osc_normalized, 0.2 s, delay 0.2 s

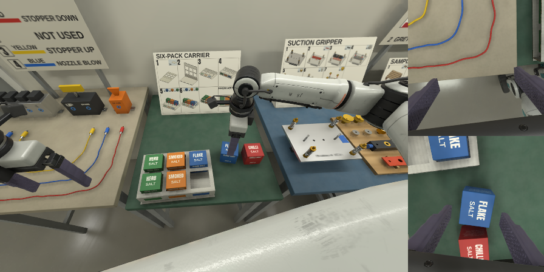R 437 -208 109, 0 0 -100, 91 -42 0, 82. L 389 325 173, 0 0 -100, -16 -99 0, 128. Base. Head -15 52. Camera 143 -20 576, 60 -16 -79, -26 -97 0

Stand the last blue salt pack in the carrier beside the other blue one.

[-0.001, -0.001, -0.011, 0.005, 0.000, 0.001, -0.29, 0.000, 0.000, 0.000, 0.000, 0.000, 0.000, -1.00, 0.000, 0.000, 0.000, 0.000, 0.000]
